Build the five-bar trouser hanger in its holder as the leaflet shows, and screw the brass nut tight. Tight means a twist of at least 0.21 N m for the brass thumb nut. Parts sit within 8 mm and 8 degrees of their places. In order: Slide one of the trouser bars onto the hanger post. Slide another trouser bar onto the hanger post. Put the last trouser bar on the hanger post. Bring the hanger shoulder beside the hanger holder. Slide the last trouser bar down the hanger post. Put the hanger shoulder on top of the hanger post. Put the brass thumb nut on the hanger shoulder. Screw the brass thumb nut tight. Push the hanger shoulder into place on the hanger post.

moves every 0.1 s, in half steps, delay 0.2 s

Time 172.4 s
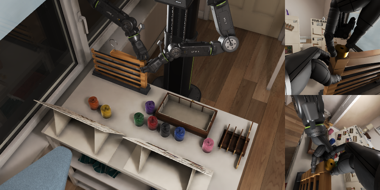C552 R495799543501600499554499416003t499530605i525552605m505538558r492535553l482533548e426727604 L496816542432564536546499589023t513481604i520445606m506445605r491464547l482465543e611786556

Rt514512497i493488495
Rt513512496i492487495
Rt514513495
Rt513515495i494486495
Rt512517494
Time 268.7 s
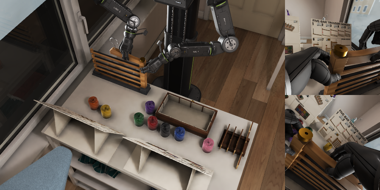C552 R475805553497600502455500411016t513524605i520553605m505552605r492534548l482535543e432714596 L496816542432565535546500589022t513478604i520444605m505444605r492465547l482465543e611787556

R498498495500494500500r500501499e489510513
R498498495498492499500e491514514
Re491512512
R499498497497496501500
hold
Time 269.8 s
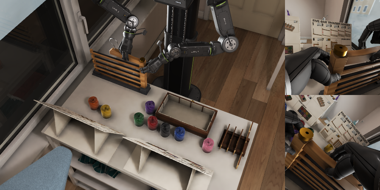C552 R474805552497600502458500409019t514520605i520552605m505552605r492535547l482535543e430716599 L496816542432565535546500589022t513478604i520443605m505444605r491464547l482465543e611787556

R502500505500506500500t500500499i500503500m500503500
R502500505500506500500t500500499i500504500m500504500
R502500505499506502500t500495499i500509500m500509500r500500502l500500502
R504498506499506502500t499490499i500512500m500513500r500499503l500499503
Rt499491500m500511501r500499506l500498505
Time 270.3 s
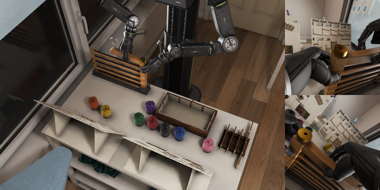C552 R475805553497600502454500411027t514517604i520558605m505557605r492535547l482535543e430717598 L496816542432565535546500589022t513479604i520444605m505444605r491464547l482465543e611787556

Rt499496500l500499503
R501500503l500500503
Rr500500502l500500502
Rr500500502
hold
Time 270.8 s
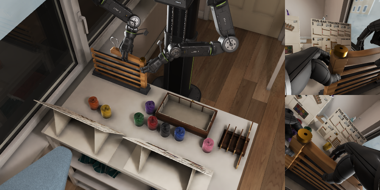C552 R475805553496600502453500412045t513510604i520567605m505568605r492534554l482533549e431717598 L496816542432565535546500589022t513479604i520444605m505444605r491464547l482465543e611787556

R501486503t500499501i500503501m500502500l501500501 Lt500486496i499508498m500508497
R501466503r500500501 Lt500499500i500501500m500501500
R500444500499498497500t500499500i500502500 Lt500501500i500499500m500499500
R501428496500494494500e488444532 Lt500501500i500498500m500498500
R504424489502486490500e484448541 Lt500501500i500497500m500498500
R509428482502476484500e475464555 Lt500502500i500497500m500497500
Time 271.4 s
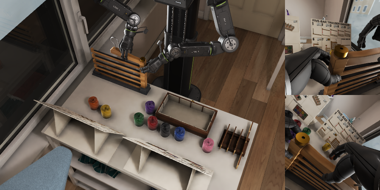C552 R475799553497600502453500412048t512509605i520570605m505569605r492534555l482533550e429712601 L496816542432565535546500589026t513481604i520443605m505443606r491464547l482465543e611787556

R513432477502468477500e472476562 L510496497t500507500i500492500m500492500r500500502l500500501
R515432478499464474500 L526492488t500510500i500490500m500489500r500501503l500502505
R518428486497464473500 L542484480t500508500r500502506l500501504
R524424498495464474500 L554476476499500497500i500495500l500501502
R529422515490466477500 L562460472497500492500t500501500r500500503l501500501
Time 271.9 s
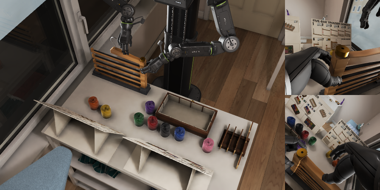C552 R477784549510599504472506404048t512509604i520570605m505569605r492534555l482533550e425705613 L498815541432565535546500589043t513489604i520433605m505433606r491465549l482466546e615785555

R534422534484468479500e482480575 L566440472492500486500r500500502l501500501
R529438541485476484500 L567424470490502481500
R520462531 L564416471490502477500r500500502l500500501e545418449
L564412471488500476500l500500501e542414452
L565412469488500474500l500500501
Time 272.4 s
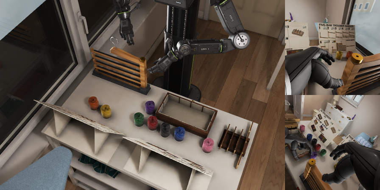C552 R484768554525597499495500400048t512509604i520570605m505569605r492534555l482533550e421701626 L513803534439573532546500589048t513491604i520430605m505430606r491466554l482467548e626772547

L555426474489500479500l500500501
L535454486
hold
L504492501
hold
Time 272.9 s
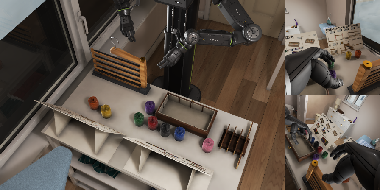C552 R484768554525597499495500400048t512509604i520570605m505569605r492534555l482533550e421701627 L522791529449582527546500589048t513491604i520430605m505430606r491466555l482467549e632760542

hold
hold
hold
hold
hold
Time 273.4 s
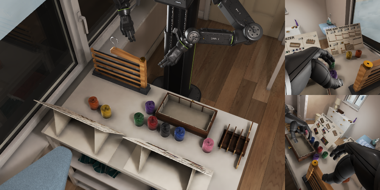C552 R484768554525597499495500400048t512509604i520570605m505569605r492534555l482533550e421701627 L522790529449582527546500589048t513491604i520430605m505430606r491466555l482467549e631759541

hold
hold
hold
hold
hold
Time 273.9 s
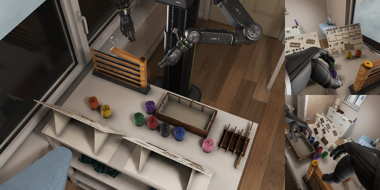C552 R484768554525597499495500400048t512509604i520570605m505569605r492534555l482533550e421701627 L523790529449582527546500589048t513491604i520430605m505430606r491466555l482467549e631759541

hold
hold
hold
hold
hold
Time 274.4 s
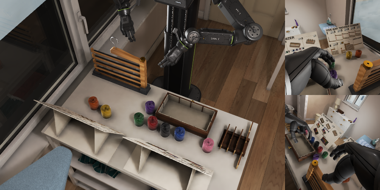C552 R484768554525597499495500400048t512509604i520570605m505569605r492534555l482533550e421701627 L523790529449582527546500589048t513491604i520430605m505430606r491466555l482467549e631759541

done
